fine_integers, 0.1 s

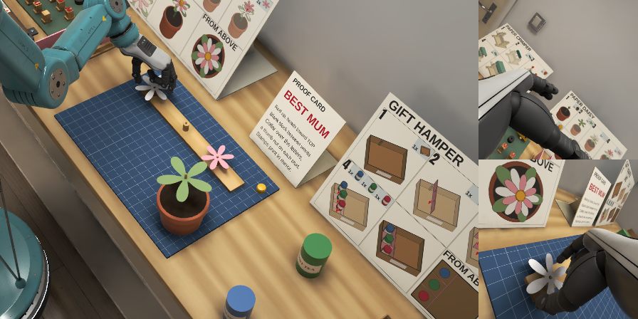R 457 -289 51, 1 -4 -100, 27 -96 4, 41, tips 15 8 124, 15 86 126, 6 43 75. L 390 87 330, 46 -88 -7, -88 -47 3, 96, tips 15 12 123, 21 -106 124, 4 -106 125. Base. Camera -406 -970 1236, 55 27 -79, 58 -80 12
45654,-28914,5080,30762,4166,73,4150,1494,808,12438,1521,8588,12565,621,4328,7456,39006,8653,32960,16234,-9479,14934,9600,1514,1192,12311,2123,-10562,12426,405,-10616,12531,0,0,0

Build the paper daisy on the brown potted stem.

45657,-28912,4380,30766,4172,106,4142,1509,800,12439,1525,8610,12564,623,4330,7468,38999,8653,32967,16230,-9478,14936,9600,1513,1192,12312,2123,-10561,12426,405,-10614,12531,0,0,0
